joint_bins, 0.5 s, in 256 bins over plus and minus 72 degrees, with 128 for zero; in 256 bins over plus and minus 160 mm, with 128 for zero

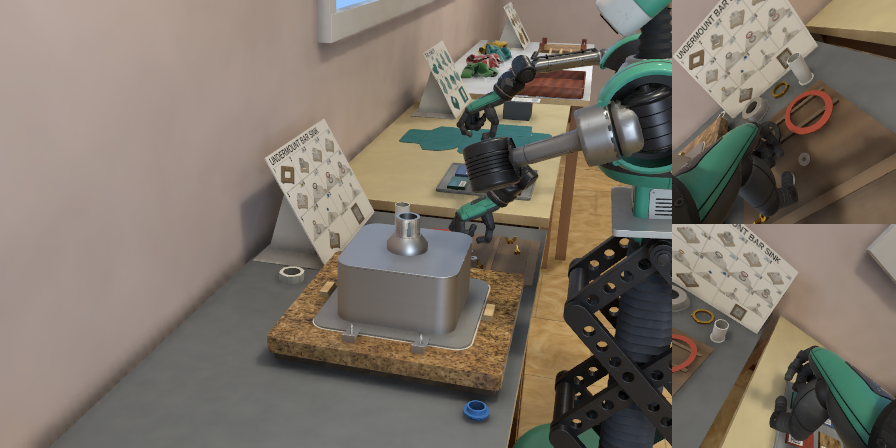R joints 76 104 -80 122 71 -48 33, 416 -430 984, 1 1 -100, 100 -10 0, 13, tips 17 27 107, 17 67 108, 6 43 74, -10 40 66, -21 39 59. L joints 74 1 -109 95 30 -84 109, 374 -128 799, 0 0 -100, -100 -1 0, 12, tips 17 -28 108, 18 -66 108, 7 -43 74, -9 -40 65, -22 -39 59. Torso joints 289. Base. Camera 144 1618 1513, 29 -89 -36, -95 -31 0

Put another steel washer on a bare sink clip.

128 128 128 128 128 128 128 36 128 128 128 128 128 128 128 128 128 128 128 128 128 128 128 125 125 131 123 126 129 125 37 128 128 127 128 128 128 128 128 128 128 128 128 128 128 128 127 128 128 128
